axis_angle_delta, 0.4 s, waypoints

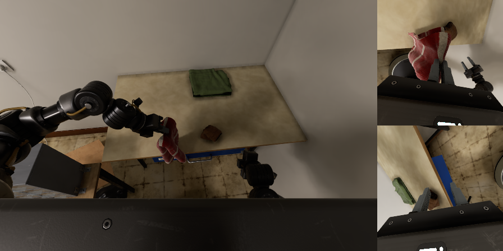R 375 -258 915, 57 -8 -82, -81 11 -58, 50. L 439 98 1070, 19 -54 -82, -11 -84 53, 8. Base. Head 0 58. Camera 119 0 1626, 53 0 -85, 0 -100 0

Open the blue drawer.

left position: 0.0 0.0 0.0; rotation: -0.45 -0.45 -0.77 0.2; gripper: 0.4
base: 0.0 0.0 0.0
head: 0.1 0.0
